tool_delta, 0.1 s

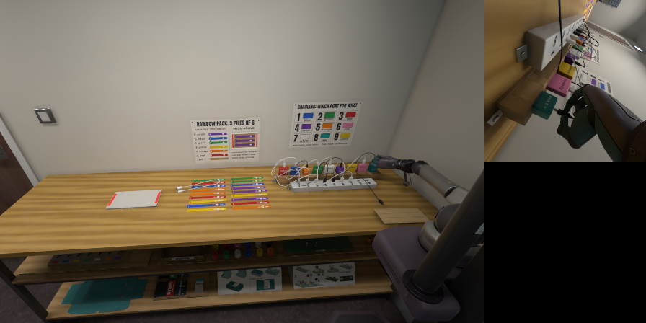R 803 712 1170, -7 28 96, -100 -1 -7, 0, tips 18 36 106, 19 56 108, 7 45 63, -10 44 56, -22 42 51. Base. Camera 823, 0 52 85, 100 0 0

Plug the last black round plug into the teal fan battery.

R502502501500500500499t501508496i502491494m500500500r500500500l500500500 B500500500
